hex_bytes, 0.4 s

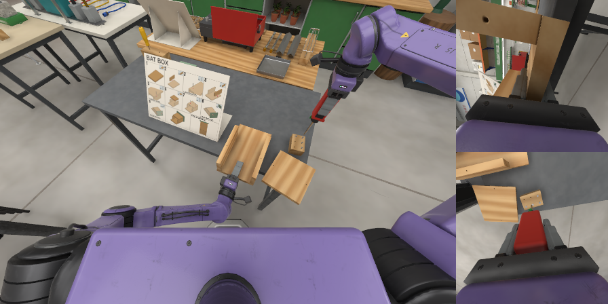R 330 374 393, 4 100 -3, 39 1 92, 46. L 51 626 286, 40 0 92, 0 100 0, 22. Base. Head 0 60. Camera 636, 0 87 50, 100 0 0

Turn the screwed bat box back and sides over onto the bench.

8008008008008008009E380480D8007F98007FFFF7800800800800800
